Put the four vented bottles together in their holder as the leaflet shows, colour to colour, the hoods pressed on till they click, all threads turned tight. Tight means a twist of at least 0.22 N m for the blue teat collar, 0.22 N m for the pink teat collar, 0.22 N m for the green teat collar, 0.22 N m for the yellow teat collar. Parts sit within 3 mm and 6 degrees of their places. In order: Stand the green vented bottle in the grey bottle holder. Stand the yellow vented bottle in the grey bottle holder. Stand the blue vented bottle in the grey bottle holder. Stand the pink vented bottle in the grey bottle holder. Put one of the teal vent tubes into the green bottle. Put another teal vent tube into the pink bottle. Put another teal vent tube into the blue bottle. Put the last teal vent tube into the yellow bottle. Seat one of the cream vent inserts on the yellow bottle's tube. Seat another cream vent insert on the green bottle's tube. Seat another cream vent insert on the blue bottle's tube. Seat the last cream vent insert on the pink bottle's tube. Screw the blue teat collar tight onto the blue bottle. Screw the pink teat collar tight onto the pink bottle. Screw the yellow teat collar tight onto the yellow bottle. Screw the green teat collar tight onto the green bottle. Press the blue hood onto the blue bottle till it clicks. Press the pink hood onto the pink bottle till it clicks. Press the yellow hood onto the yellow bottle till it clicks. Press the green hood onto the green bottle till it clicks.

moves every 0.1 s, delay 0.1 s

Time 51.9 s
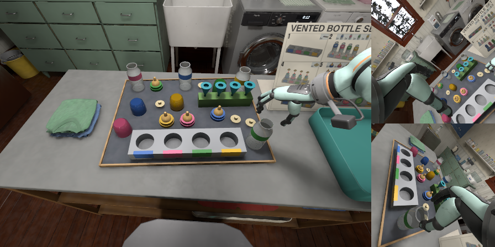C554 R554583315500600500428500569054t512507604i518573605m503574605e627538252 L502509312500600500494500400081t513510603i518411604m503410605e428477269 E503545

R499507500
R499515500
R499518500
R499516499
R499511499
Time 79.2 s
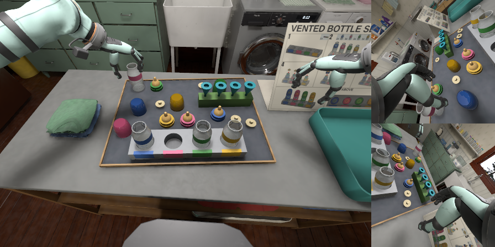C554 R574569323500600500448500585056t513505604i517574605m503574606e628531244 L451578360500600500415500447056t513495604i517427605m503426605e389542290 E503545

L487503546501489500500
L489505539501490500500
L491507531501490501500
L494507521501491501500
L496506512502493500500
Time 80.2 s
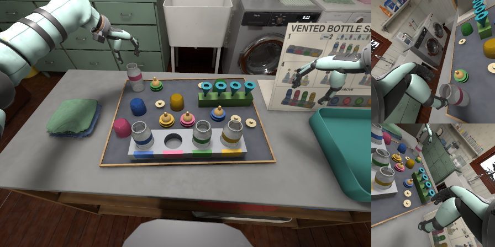C554 R574569323500600500448500585056t513505604i517574605m503574606e628531244 L444583386500600500431500428056t513495604i517427605m503426605e406545301 E503545

L500518499e503506503
L500518499e503507502
L499516498500500500500
L499512498
L500506498
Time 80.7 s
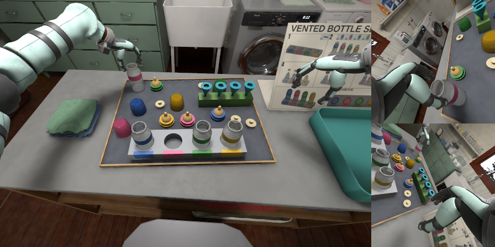C554 R574569323500600500448500585056t513505604i517574605m503574606e628531243 L444592386500600500431500428056t513495605i517427605m503426605e405549301 E503545

L500502498
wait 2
Lt500497500i500502500m500503500
Lt500491500i500508500m500508500
Lt500488500i500511500m500512500
Lt500488500i500511500m500512500
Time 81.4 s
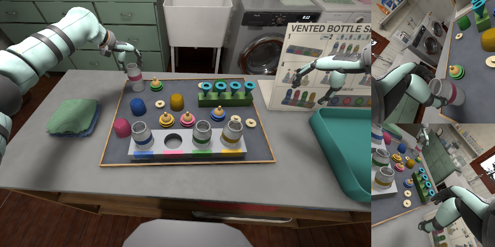C554 R574569323500600500448500585056t513505604i517574605m503574606e628531244 L444593387500600500431500428051t513493605i517429605m503429605e406550301 E503545

Lt500489500i500511500m500511500
Lt500498499i500502499m500499500
Lt500491498i500505498m500500499
Lt501484497i500508498m500501499
Lt501484497m500503499
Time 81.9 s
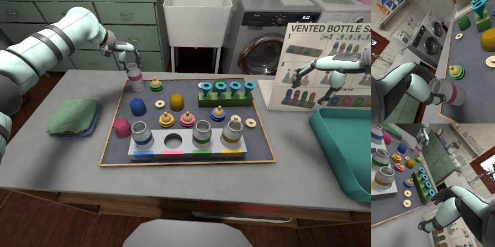C554 R574569323500600500448500585056t513505604i517574605m503574606e628531244 L444593387500600500431500428036t513486605i518437605m503437605e405550301 E503545

L500495498500502500500t501484497i500512498m501506499
L500491498500504500500m501507499
L500483497500508500500
L502475495500512500500t501484497
L506468488500513500500
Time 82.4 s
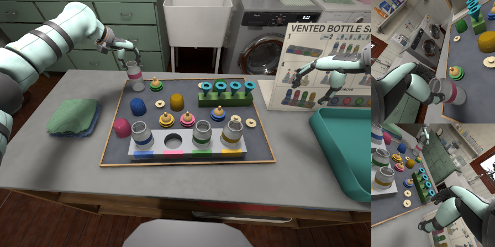C554 R574569323500600500448500585056t513505604i517574605m503574606e628531243 L444589386500600500426500433034t513484604i518437605m504438605e407548301 E503545

L511465479500513500500
L517467468500514500500
L521473460499514500500
L523481455499514500500e483491490
L525487453499514499500e484493490
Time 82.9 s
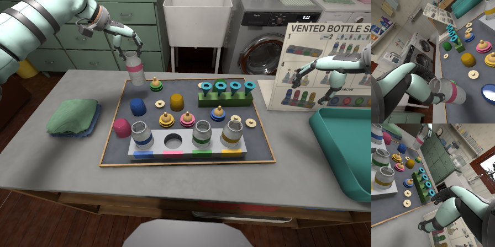C554 R574569323500600500448500585056t513505604i517574605m503574606e628531244 L451573373499600501411500454034t513484605i518437605m504438605e401542299 E503545

L526492453499514499500t502483496m500506498
L526495453499514500500
L526498452499514500500
L527501451498514499500
L526503452498514499500
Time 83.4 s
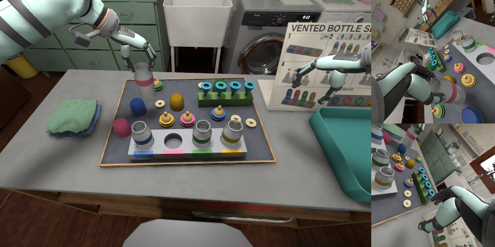C554 R574569323500600500448500585056t513505604i517574605m503574606e628531244 L466569348499600501402499479034t513484604i518437605m504438605e393540293 E503545

L526505452499514500500
L526508452499514500500
L526510454499514499500
L522511460499513499500
L517511468499513500500
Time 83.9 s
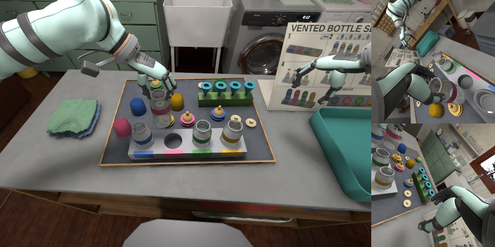C554 R574569323500600500448500585056t513505604i517574605m503574606e628531244 L480573323500600501400500505034t513484604i518437605m504438605e393542294 E503545

L511510478499512500500
L506508487499509500500
L503504493
L500500497499501499500
hold
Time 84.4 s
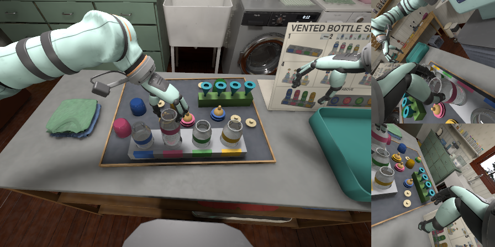C554 R574569323500600500448500585056t513505604i517574605m503574606e628531244 L486579312499600500403499523034t513484604i518437605m504438605e397546296 E503545

L499498499500500500500
L499500499500500499500
L494504500500500493500
L490508502499500488500e481518486
L492508501500500491500
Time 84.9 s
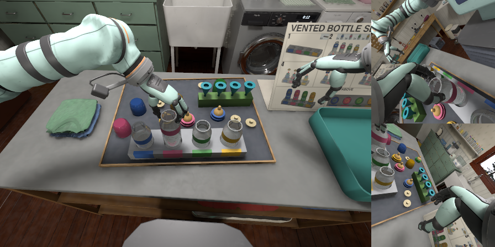C554 R574569323500600500448500585056t513505604i517574605m503574606e628531244 L485580312505600500403504523034t513484604i518437605m504438605e394548294 E503545

L496506500
L497503499
L498502499
L499501499500500501500
L500502499500500503500
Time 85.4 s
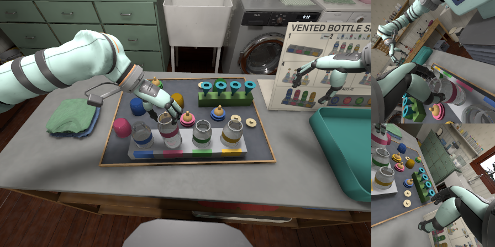C554 R574569323500600500448500585056t513505604i517574605m503574606e628531244 L483583313512599500403512523034t513484604i518437605m504438605e390552291 E503545

L503504498501500505500
L506508497502500506500t503483496
L507513497502500506500
L505518497501500506500
L501519498t501484497
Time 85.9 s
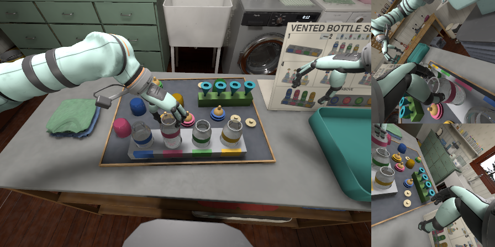C554 R574569324500600500448500585056t513505604i517574605m503574606e628531244 L486586313504600502403504523034t513483604i518437605m503436605e394551295 E503545

L497520497
L495518497t504488498i499513498m501509498
L494516496t506494501i499509499m502509499
Lt506497501i500508499m502508499
L494515496499501501500
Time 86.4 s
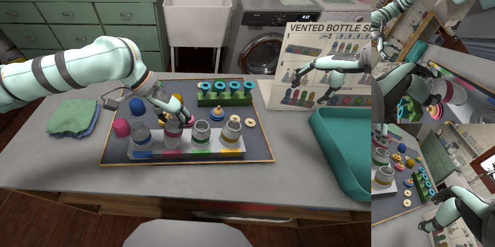C554 R573569324500600500448500585056t513505604i517574605m503574606e627531244 L487588313501600503403501522036t506482603i517434605m501431606e395551296 E503545

L494512497
L495504498
L497493499t501494499
L497480498t501494499i500503500m500505499
L496473497500501501500t501496499
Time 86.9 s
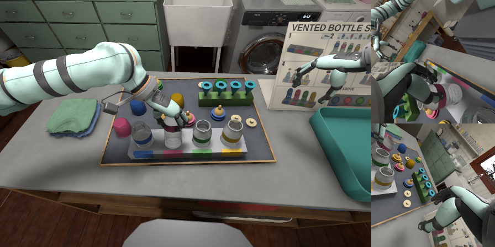C554 R574568323500600500448500585056t513505604i517574605m503574606e628531244 L486590312501600502403500523027t512480604i518442604m503438605e396552295 E503545

L497481497t501496500i500503500m500503500
Lt500504502i500497501m500499501
Lt500504502i500497501
Lt500497500i500502500m500502500
Lt500502500i500498500m500501500
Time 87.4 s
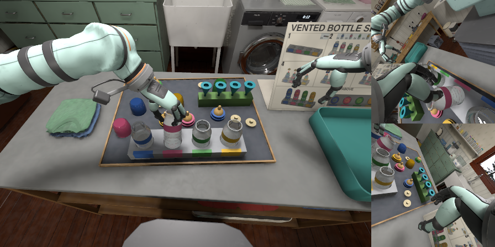C554 R574569323500600500448500585056t513505604i517574605m503574606e628531244 L485583312500600502403499524024t513478604i518443605m503440605e395547295 E503545

L499495499t500507500i500493500m500495500
L499489499t500515500i500486500m500488500
L500488503495500501500t500516500i500485500m500486500
L502491509488500501500
L503494515485500501500
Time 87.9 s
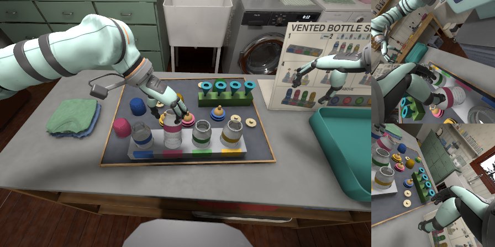C554 R574569323500600500448500585056t513505604i517574605m503574606e628531244 L485579312499600499403500524044t513489605i518432605m503432605e396546296 E503545

L503497519484500502500m500498500
L503501520484500502500
L504503519485500502500
L503504515489500502500
L501505510493499501500
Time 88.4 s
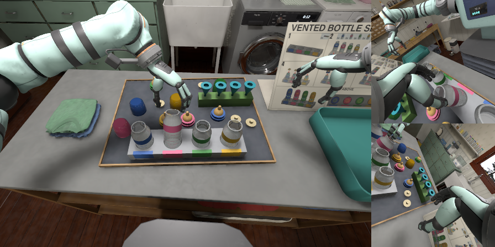C554 R574569323500600500448500585056t513505604i517574605m503574606e628531244 L487579322496595468403504524056t513495604i518427605m503427605e407547302 E503545

L500503504
L499500500499500500500
hold
L499499499
hold
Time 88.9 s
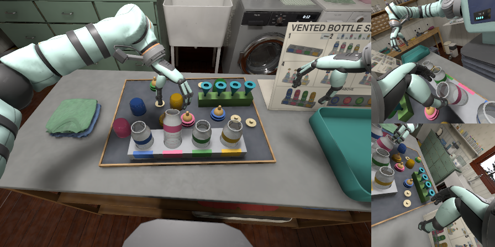C554 R574569323500600500448500585056t513505604i517574605m503574606e628531244 L487580325495592461403505523056t513495604i518427605m503427605e411548304 E503545

L499504497
L498510494
L498512493500500500500
L498511494
L499508495
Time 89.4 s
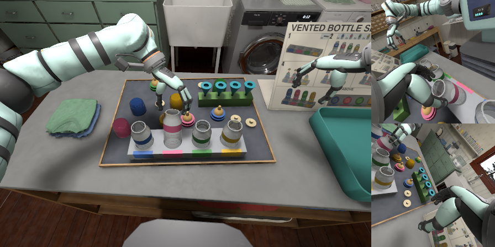C554 R574569323500600500448500585056t513505604i517574605m503574606e628531244 L487585323495592461403505523056t513495604i518427605m503427605e410550303 E503545

L499505496
hold
L499500499
hold
hold
Lt500498500i500502500m500501500
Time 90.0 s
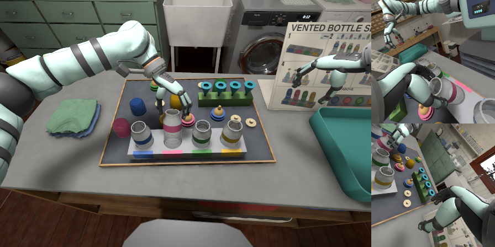C554 R574569323500600500448500585056t513505604i517574605m503574606e628531244 L487588322495592461403505523056t513495604i518427605m503427605e409552302 E503545

Lt500493500i500508500m500507500
Lt500487500i500513500m500512500
Lt500488500i500512500m500512500
Lt500489500i500511500m500511500
Lt500502500i500499500m500505500
Lt500497499i500502499m500501499
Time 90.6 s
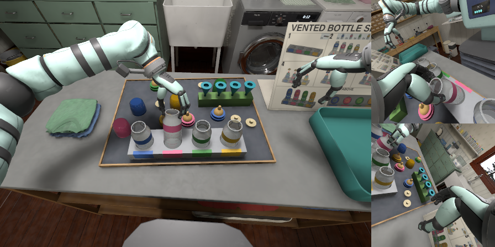C554 R574569323500600500448500585056t513505604i517574605m503574606e628531244 L487587322495592461403505523035t512486605i518438606m503439606e409552303 E503545

Lt501489498i499506499m500501499
Lt502482496i499510498m500503498
Lm500504498
Lt501483497i500512498m501507499
Lm501507499
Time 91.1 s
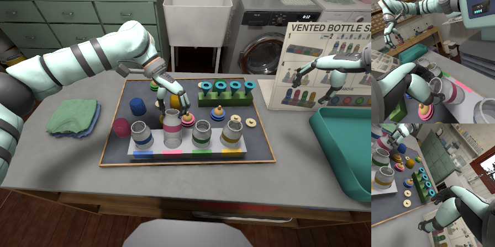C554 R574569323500600500448500585056t513505604i517574605m503574606e628531244 L487588322495592461403505523034t513484604i517437605m503438605e409552302 E503545

hold
Lm500506498
hold
hold
L498498498
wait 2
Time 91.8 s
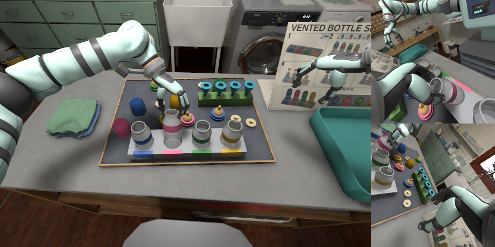C554 R574569323500600500448500585056t513505604i517574605m503574606e628531244 L487587322495592461403505523034t513485604i518438605m503439605e409552302 E503545

L499495496505500500500
L499492492510501499500
L499491489512501499500
L499491489513500499500
L498493489512500499500
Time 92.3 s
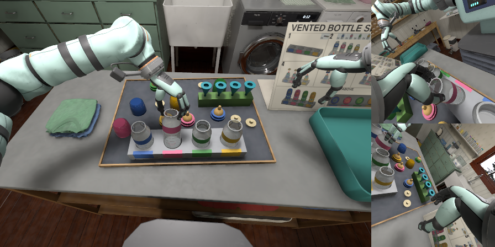C554 R574569323500600500448500585056t513505604i517574605m503574606e628531243 L487585319496597476403502524034t513485604i518438606m503439605e405550301 E503545

L498496489510500499500
L499500489509500500500
L499503490508500500500
L499503491507500499500
L499502492505500499500
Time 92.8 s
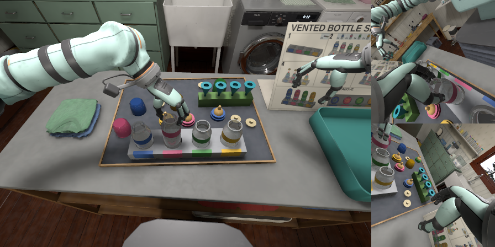C554 R574569323500600500448500585056t513505604i517574605m503574606e628531244 L487585314497600494403498524034t513485604i518438606m503439605e399549298 E503545

L499500495
L499499498501501500500
hold
L499498499500500500500
L499499499
L499505498e498501499
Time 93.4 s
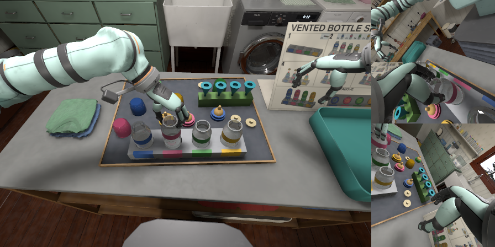C554 R574569323500600500448500585056t513505604i517574605m503574606e628531244 L486586313497600498403498525034t513485604i518438606m503439605e398549297 E503545

L499511497501499499500
L499512497
L499510498
L500505499
hold
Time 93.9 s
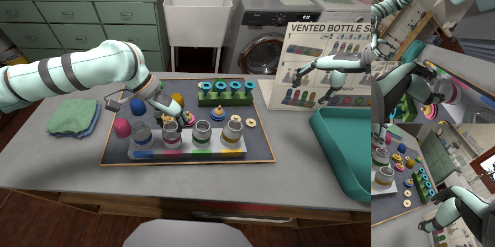C554 R574569323500600500448500585056t513505604i517574605m503574606e628531244 L486591312498600499403499524034t513485604i518438606m503439605e397552296 E503545

hold
L499499499t501487498i499508498m500504499
L499498499t500496500i500503500m500501500
Lt500501500i500499500m500499500
L499498499t500501500i500499500m500499500
L499494499501497500500t500501500i500498500m500498500
L500489500501493500500t500502500i500498500m500497500
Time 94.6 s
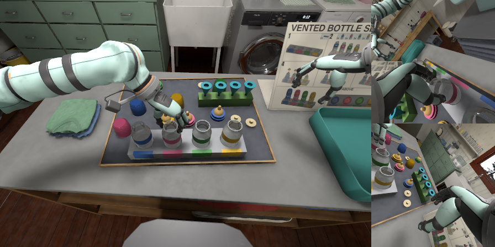C554 R574569323500600500448500585056t513505604i517574605m503574606e628531244 L486591312498600499403498523038t512487605i518437606m503438605e397552296 E503545

L504483503500488499500t500505500i500494500m500493500
L509479507500484499500t500509500i500490500m500489500
L517480514500483500500t500507500
L525484522500483500500t500504500
L531488528501482500500
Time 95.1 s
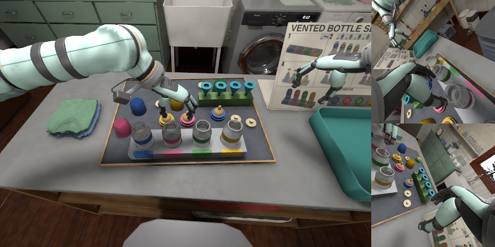C554 R574569323500600500448500585056t513505604i517574605m503574606e628531244 L492582318499600499400498497055t512495605i518427606m503427605e399545298 E503545

L535491530501482499500
L536494530501483499500
L535496531502483500500
L535498531502482499500
L535500531501482499500
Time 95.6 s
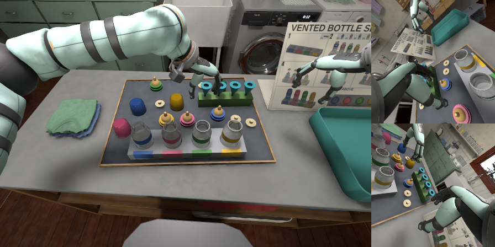C554 R574569323500600500448500585056t513505604i517574605m503574606e628531244 L512579335499600498407498464057t512496605i518426606m503426605e418540306 E503545

L535501531501482499500
L535502531502482499500
L535504531502482500500
L534506530502482500500
L529507526503482500500
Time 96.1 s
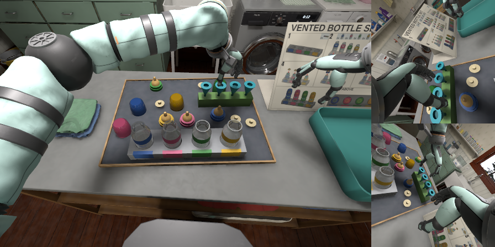C554 R574569323500600500448500585056t513505604i517574605m503574606e628531244 L532581353499600498424498434057t512496605i518426606m503426605e444539308 E503545

L523507520503483499500
L515507513502486499500
L507506507501489500500
L502504503501493500500
hold
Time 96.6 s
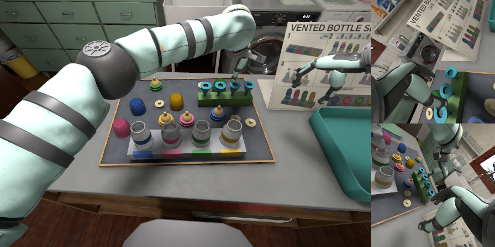C554 R573569323500600500448500585056t513505604i517574605m503574606e628531244 L541585362500600499444499417057t512496605i518426606m503426605e464540304 E503545

L499499499501500500500
L498499498
hold
hold
L499508499
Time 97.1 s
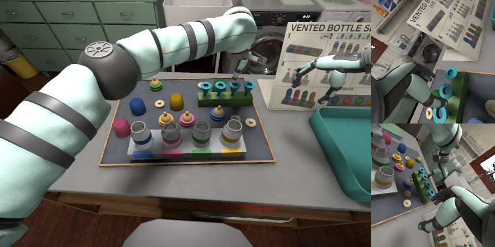C554 R573569323500600500448500585056t513505604i517574605m503574606e628531244 L542586362500600500445500417057t512496605i518426606m503426605e464540304 E503545

L499518498
L498520498
L498517499
L499512498
L499506498
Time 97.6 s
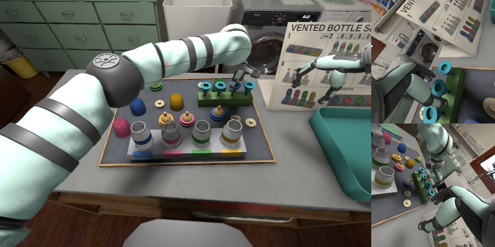C554 R573569323500600500448500585056t513505604i517574605m503574606e628531244 L541595362500600500445500417057t512496605i518426606m503426605e465545304 E503545

L499502498
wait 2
Lt500498500i500502500m500503500
Lt500493500i500507500m500508500
Lt500489500i500511500m500512500
Lt500490500i500511500m500510500
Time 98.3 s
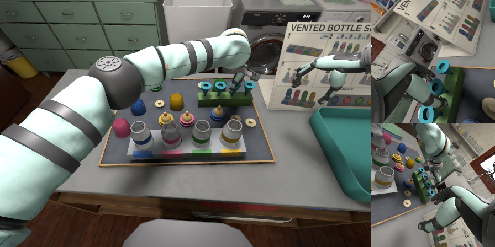C554 R573569323500600500448500585056t513505604i517574605m503574606e628531244 L542597362500600500445500417053t512494605i518428606m503429605e465546304 E503545

Lt500492500i500505500
Lt500497500i500504500m500503500
Lt500500499m500501500
Lt501497499i500505499m500502499
Lt501493499i499506499m500503499
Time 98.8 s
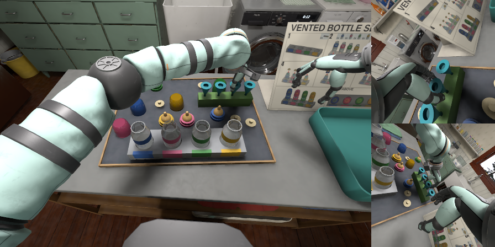C554 R573569323500600500448500585056t513505604i517574605m503574606e628531244 L542597362500600500445500417034t512485605i518438606m503439606e465546304 E503545

Lt501489498i499507498m500503499
hold
L498496499500501500500i500506499m500504500
L498491498500503500500t500496500i500505500
L498483498500505499500t499497500m500503500
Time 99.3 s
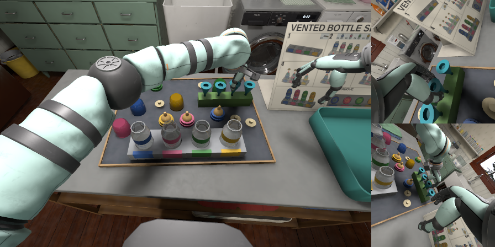C554 R573569323500600500448500585056t513505604i517574605m503574606e628531244 L542596362500600500444500417027t513480604i517441605m503441605e465546304 E503545

L498476498500507500500t499498500i500503499
L498468497500507500500t499498500i500502500m501501500e499485500
L496463494500507500500t500499500i500501500e495481501
L489463483500508500500
L481466473500508500500t500499500i500501500m500501499
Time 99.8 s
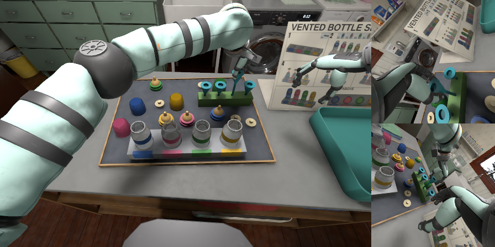C554 R573569323500600500448500585056t513505604i517574605m503574606e628531243 L541582361500600500435500424029t512483604i518442606m504441606e462539305 E503545

L476472466499507500500
L474477463499507500500t501500500
L473481461499508500500i500500499
L473484461499508500500
L473486460498508501500t500499500
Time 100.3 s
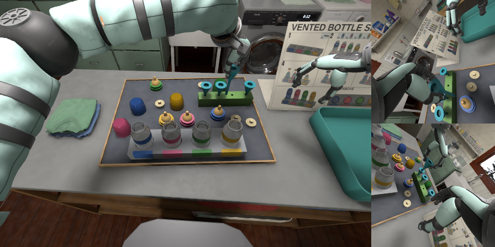C554 R573568323500600500448500585056t513505604i517574605m503574606e628531243 L529568343500600501424501435030t513484605i518442606m504441605e440530307 E503545

L473488460498508501500
L473489460499508500500m500500501
L473492460499507500500
L476495464498507501500
L480498471498508501500
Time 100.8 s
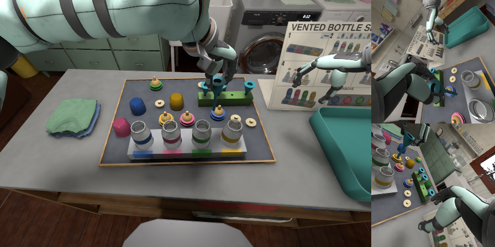C554 R574568323500600500448500585056t513505604i517574605m503574606e628531244 L515562322501600502416502446030t513484605i518441605m504441606e421525304 E503545

L486502480499507501500
L492504488499505500500m500500499
L496503494
hold
hold
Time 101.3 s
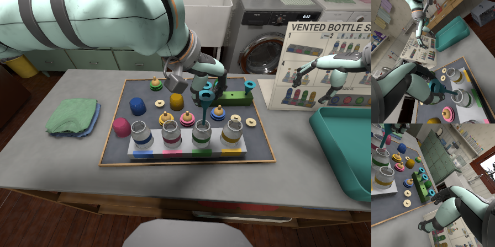C554 R574569323500600500448500585056t513505604i517574605m503574606e628531244 L509563313500600500410500456030t513484605i518441605m504441605e414526302 E503545

hold
L499510498506500501500
L500523496510500501500
L500533496507500500500
L499539498
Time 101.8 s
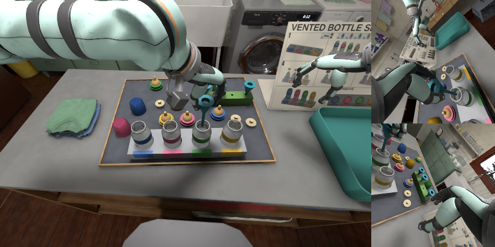C554 R574569323500600500448500585056t513505604i517574605m503574606e628531244 L509569312499600508410503456030t513483605i518441605m504441605e414528303 E503545

L499535499
L499528499
L499519498
L499511498
hold
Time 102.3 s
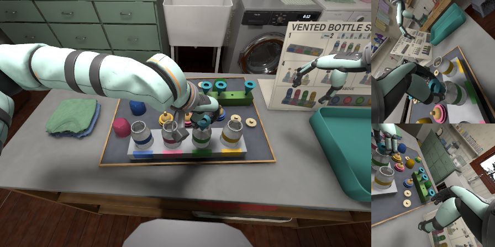C554 R574568323500600500448500585056t513505604i517574605m503574606e628531243 L509586312499600510410504456030t513483605i518441605m504441605e414540304 E503545

L499500499
hold
hold
L499501499t500501500i500499501m500499501
L499502499t500504500i500494501m500494501
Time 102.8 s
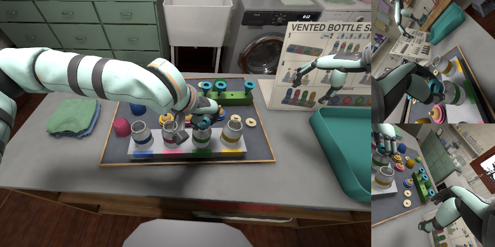C554 R574569323500600500448500585056t513505604i517574605m503574606e628531244 L509588312499600510410504456030t512484605i518441605m504441605e414541305 E503545

L499504499t500509500i500488501m500488501
L499505499500500500500t500509500i500487500m500486501
Lt500508500m500486502
L498503500t500504500m500488502
L499499500499498500500m500488502
